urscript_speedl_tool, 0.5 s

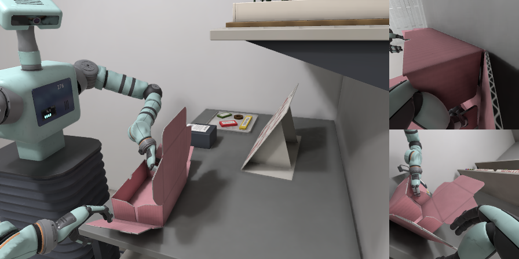R -245 464 515, 39 82 42, 56 -57 60, 48, tips 12 9 104, 18 69 105, 3 69 105. L -114 541 883, 80 59 -10, 18 -9 98, 0, tips 13 -26 103, 17 -35 103, 4 -35 104. Base. Camera 578, -1 39 92, 100 3 0

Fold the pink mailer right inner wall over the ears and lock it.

speedl(in_tool([-0.015, -0.068, 0.077, -0.31, 0.01, -0.01]), a=5) # right
rq_move(103) # right
set_thumb([0.000, 0.000, 0.000]) # right
set_index([0.000, 0.000, 0.000]) # right
set_middle([0.000, 0.000, 0.000]) # right
speedl(in_tool([0.000, 0.000, 0.000, 0.00, 0.00, 0.00]), a=5) # left
rq_move(255) # left
set_thumb([0.000, 0.000, 0.000]) # left
set_index([0.000, 0.000, 0.000]) # left
set_middle([0.000, 0.000, 0.000]) # left
set_base([0.000, 0.000, 0.000])
